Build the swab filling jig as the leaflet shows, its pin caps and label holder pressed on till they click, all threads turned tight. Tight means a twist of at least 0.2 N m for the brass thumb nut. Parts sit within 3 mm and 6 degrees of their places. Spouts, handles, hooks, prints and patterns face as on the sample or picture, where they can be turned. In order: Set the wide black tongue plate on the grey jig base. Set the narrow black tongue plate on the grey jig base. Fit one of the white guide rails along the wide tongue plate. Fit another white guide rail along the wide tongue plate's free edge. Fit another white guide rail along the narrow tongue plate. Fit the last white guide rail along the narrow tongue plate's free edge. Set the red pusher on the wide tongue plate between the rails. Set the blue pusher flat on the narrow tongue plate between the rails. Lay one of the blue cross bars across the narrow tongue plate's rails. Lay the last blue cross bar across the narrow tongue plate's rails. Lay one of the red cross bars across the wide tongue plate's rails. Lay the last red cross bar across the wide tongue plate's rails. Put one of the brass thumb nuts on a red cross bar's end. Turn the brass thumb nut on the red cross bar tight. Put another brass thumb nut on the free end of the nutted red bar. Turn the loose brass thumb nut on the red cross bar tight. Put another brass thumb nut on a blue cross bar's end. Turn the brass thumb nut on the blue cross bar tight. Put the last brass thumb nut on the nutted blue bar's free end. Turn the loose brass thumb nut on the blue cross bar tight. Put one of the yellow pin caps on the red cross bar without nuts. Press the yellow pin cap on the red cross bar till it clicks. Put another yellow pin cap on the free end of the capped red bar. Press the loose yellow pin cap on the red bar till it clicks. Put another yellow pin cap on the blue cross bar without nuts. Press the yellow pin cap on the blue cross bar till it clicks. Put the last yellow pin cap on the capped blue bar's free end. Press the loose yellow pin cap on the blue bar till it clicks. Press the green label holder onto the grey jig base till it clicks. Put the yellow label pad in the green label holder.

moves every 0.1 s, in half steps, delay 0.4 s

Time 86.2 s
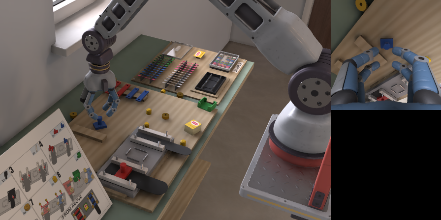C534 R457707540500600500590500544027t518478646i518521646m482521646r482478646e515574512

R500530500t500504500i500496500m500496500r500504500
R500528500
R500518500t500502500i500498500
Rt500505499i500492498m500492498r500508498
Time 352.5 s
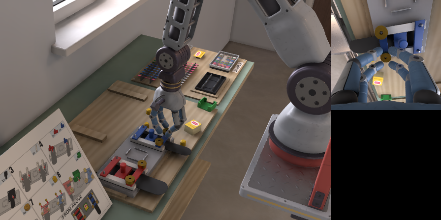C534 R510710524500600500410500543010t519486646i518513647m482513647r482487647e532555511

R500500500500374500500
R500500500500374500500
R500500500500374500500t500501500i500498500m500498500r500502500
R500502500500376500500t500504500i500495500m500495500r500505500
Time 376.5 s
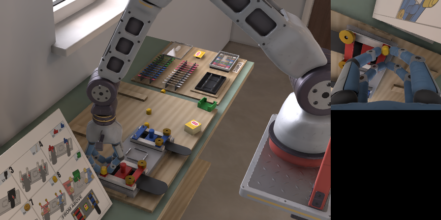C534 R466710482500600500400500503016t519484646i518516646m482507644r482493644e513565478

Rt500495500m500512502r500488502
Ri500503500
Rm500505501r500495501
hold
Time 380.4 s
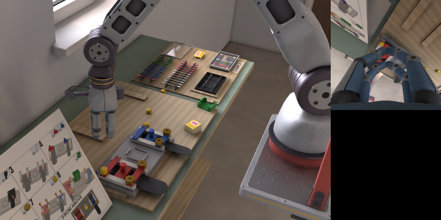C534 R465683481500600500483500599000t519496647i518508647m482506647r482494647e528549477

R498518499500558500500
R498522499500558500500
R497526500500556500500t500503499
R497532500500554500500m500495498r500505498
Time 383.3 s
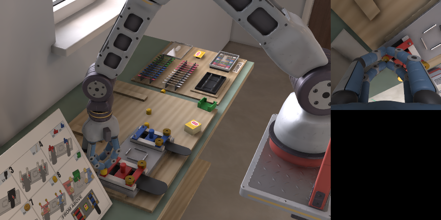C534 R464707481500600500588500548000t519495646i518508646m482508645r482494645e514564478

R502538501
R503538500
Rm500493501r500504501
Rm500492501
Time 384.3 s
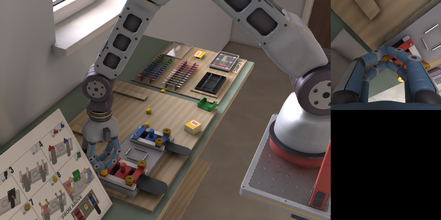C534 R464708481500600498588500548000t519495646i518508646m482509644r482495644e513564478

R533478580500508500500t500488500i500509500m500510499r500490500
R541486598500510500500t500483500i500515501m500516500r500484500
R544490605500510500500m500515501
R547496608501510498500
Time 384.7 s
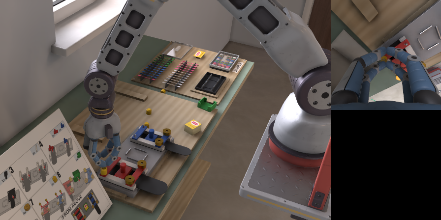C534 R465705483500600500588500548000t519495646i518508646m482506647r482494646e516562479

R547498608501510498500i500503500m500504500
R544502608502510501500
R544504608502510501500
R544508608501510498500t500501500i500499500m500499500
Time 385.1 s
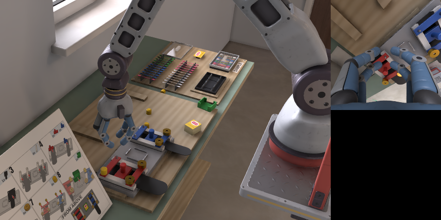C534 R473701502500600500591501542024t519479646i518520647m482519647r482481646e521558490

R544510608501510498500
R544514608500510500500r500501500
R545516606500510500500
R543524600501510498500
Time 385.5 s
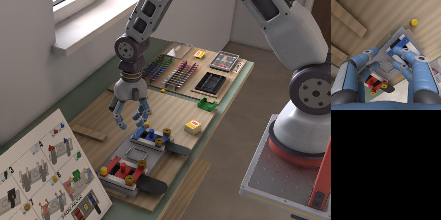C534 R482702525499600500594501535029t519477646i518523647m482523647r482478647e527557504

R537530588503508500500
R526536565
R516534539502504501500
R507524518
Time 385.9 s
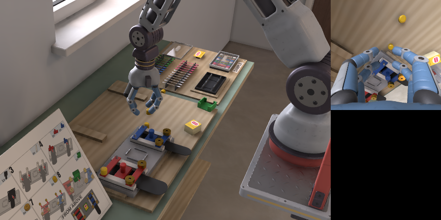C534 R492704547500600499596500528027t519478646i518522647m482522647r482478646e532560518

hold
hold
hold
R500502500500494500500
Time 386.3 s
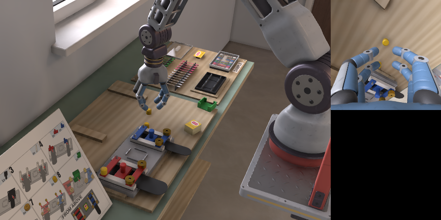C534 R498711561500600500597500524027t519478646i518522647m482522647r482478646e533566529

R500504500500486500500
R500508503500478500500
R500512503500472500500
R502512504500472500500
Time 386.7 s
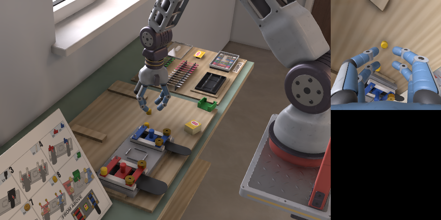C534 R498712562500600500597500523027t519478646i518522647m482522647r482478646e533567529

R502512501500476500500
R502518501500484500500
R500526500t500501500i500498500m500498500r500501500
R500528500t500500501m500499500
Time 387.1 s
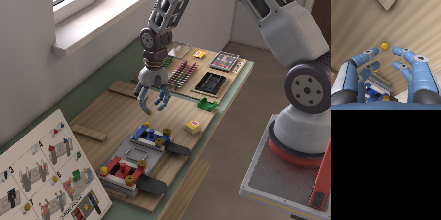C534 R498714562500600500593500537027t519478646i518522647m482522647r482478646e532568530

R500526500t500503499i500493498m500494498r500506498
R500518500t500501500i500498500m500499500r500501500
Ri500499500m500499500
Rt500504499i500495499m500495499r500504499
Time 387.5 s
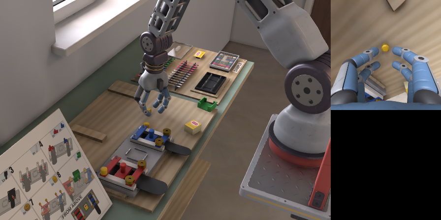C534 R499717562500600500588500548027t519479646i518522647m482522647r482479646e531571532

Rt500500501i500499500m500499500r500500501
Rt500503501i500496501m500497501r500503501
Rt500503501i500497501m500497501r500503501
Rt500505500r500505500
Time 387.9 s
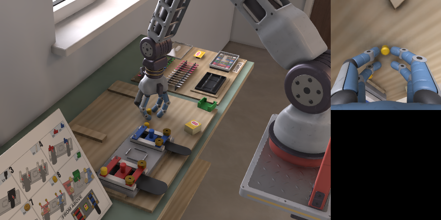C534 R499721562499600500588500548022t519480646i518518646m482519646r482481646e530573533

Rt500503499i500496499m500497499r500503499
Rt500506497i500491496m500493497r500507497
Rt500509496i500486493m500489495r500511495
Ri500486494
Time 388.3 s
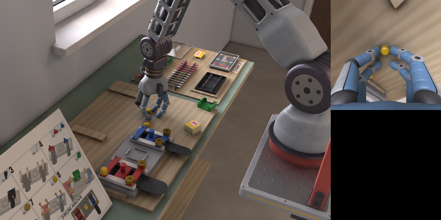C534 R499721562499600500588500548016t519483647i518515647m482516647r482483647e530573533

Rt500510496i500486494m500493497r500507497
Ri500486495
hold
hold
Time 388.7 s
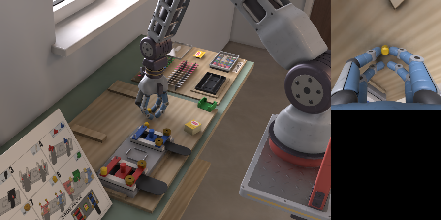C534 R499721562499600500588500548013t519484646i518514646m482508644r482491644e530573533

R498476496500498500500
R496452485500492500500
R488438459500482500500
R480444433501472498500
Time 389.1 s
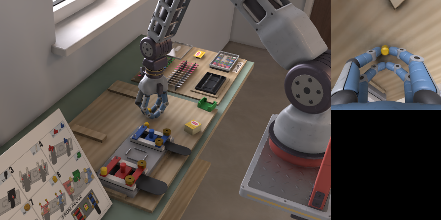C534 R499721562499600500588500548013t519484646i518513646m482506643r482493643e530573533

R475452416501464498500
R475464414498460499500
R474476411498460499500
R474482411500460500500
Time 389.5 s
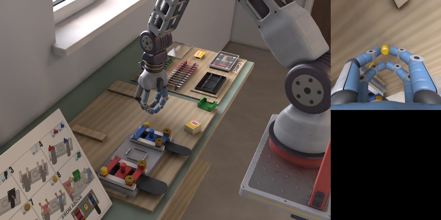C534 R498713559499600500585500553013t519484646i518513646m482506643r482493643e532567528

R473486410499460502500
R474490411497462500500
R474494411498462499500
R474496411500460500500
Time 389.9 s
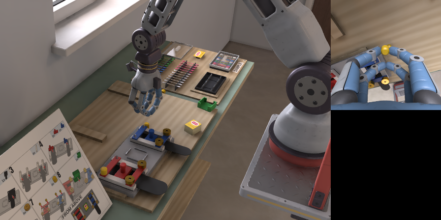C534 R492705541500600501568499573013t519484646i518513647m482506643r482493643e530559515

R473500410500460500500
R474502411500460500500
R475508414498462499500
R477512420497466500500
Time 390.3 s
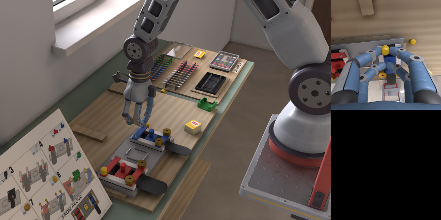C534 R487703522500600500545500589013t519484646i518513647m482506643r482493643e527556503

R481518438499472502500
R487520458499480502500
R492514477500490500500
hold
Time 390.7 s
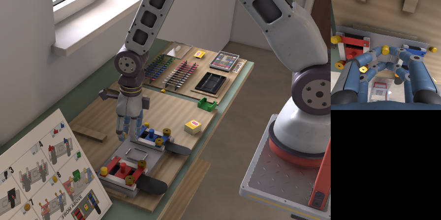C534 R481703504500600501518499598013t519484646i518513646m482506643r482493643e523556492

hold
hold
hold
hold
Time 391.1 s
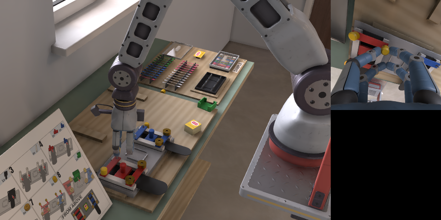C534 R478707494500600500502500600013t519484646i518513647m482506643r482493643e519559486

R500504500
R500506500
R500508500
R500508500
R500510500
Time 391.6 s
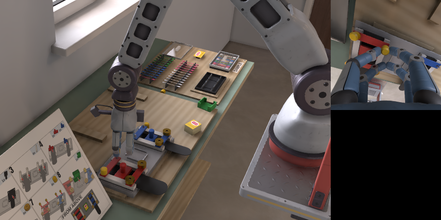C534 R478707494500600500503500600013t519484646i518513647m482506643r482493643e519559486

R500510500
R500510500
R500510500
hold
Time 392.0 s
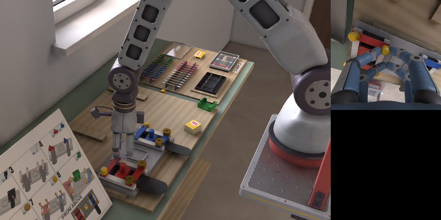C534 R478708494500600500503500600013t519484646i518513647m482506643r482493643e518560486

hold
hold
Rt500507498i500489496m500497499r500503499
Rt500502500i500496499m500499500r500501500
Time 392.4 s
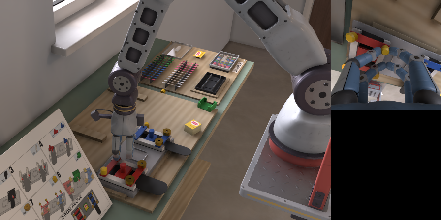C534 R478710494500600500503500600013t519484646i518513647m482506643r482493643e517561487

Rt500499500i500501500m500501500r500499500
hold
Ri500501500m500501500r500499500
Rt500499500i500501500m500501500r500499500
Rt500497500i500503500m500503500r500497500
